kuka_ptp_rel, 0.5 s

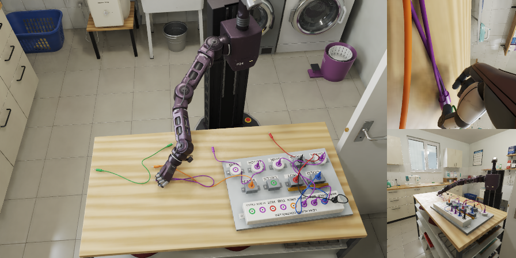R joints 78 52 -96 42 38 -53 26, 561 -610 11, -29 -65 -71, 91 -41 0, 18, tips 13 18 90, 14 61 91, 5 36 63, -8 34 55, -18 33 50. Torso joints 635. Base. Camera 1384 -679 1427, -58 17 -79, 32 95 -3

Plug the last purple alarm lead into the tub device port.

PTP_REL {A1 2.12, A2 4.63, A3 0.09, A4 9.33, A5 -1.63, A6 -4.75, A7 1.60}
GRIP(13.4)
SET_thumb({thumb_x 0.9, thumb_y 2.4, thumb_z 0.1})
SET_index({index_x 0.1, index_y -3.8, index_z 0.1})
